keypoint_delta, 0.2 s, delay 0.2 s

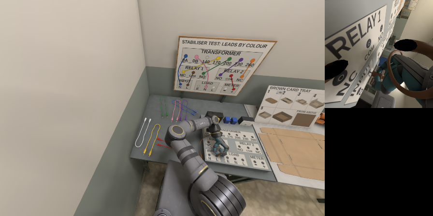R 343 697 200, -37 56 -74, 89 0 -45, 2, tips 13 28 91, 15 48 93, 5 38 53. Base. Camera 763, 0 77 64, 100 0 0

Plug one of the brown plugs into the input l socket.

R500511502504501498496501502t504522486i505479483m500499501
